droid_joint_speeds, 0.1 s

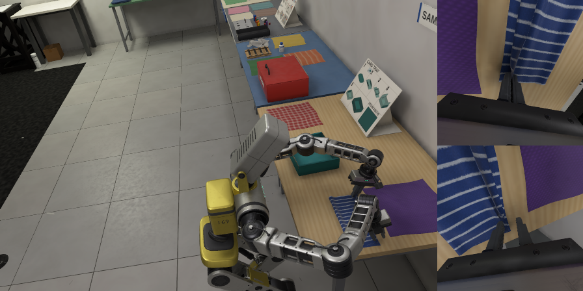R joints 106 42 -103 97 -93 76 -32, 525 -186 825, 29 -1 -96, 96 -3 29, 26. L joints 100 0 -108 38 -59 102 -55, 524 49 824, -31 1 -95, -95 3 31, 2. Torso joints 228. Base. Camera 12 -1025 2006, -4 80 -59, 99 -7 -15

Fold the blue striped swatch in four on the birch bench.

[-0.10, -0.32, 0.06, -0.71, 0.53, 0.40, -0.48, 0.77, 0.00, 0.00, 0.00, -0.01, 0.00, 0.00, 0.00, 1.00, 0.000, 0.000, 0.000, 0.00]
